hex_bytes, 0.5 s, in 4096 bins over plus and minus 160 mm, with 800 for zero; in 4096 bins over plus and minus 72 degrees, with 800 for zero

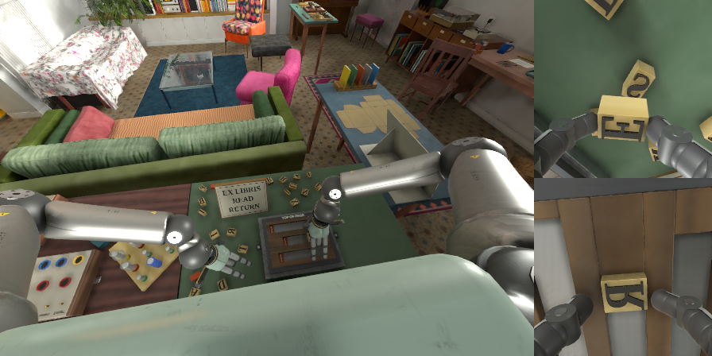R 189 747 239, 0 100 -2, 15 -2 -99, 44, tips 0 -32 145, 23 94 137, 0 29 147, -23 94 137. L -155 722 148, 14 98 15, -88 5 48, 33, tips 0 26 145, 23 -93 137, 0 -25 146, -23 -93 137. Base. Head -9 54. Camera 810, 0 81 58, 100 0 0

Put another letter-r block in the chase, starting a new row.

77D49672E81384F50B9DF8007E98058008327C88008238008008327C84A84AE87E88F81D9ACDA5800800800800800800800800800800800800800800800800800
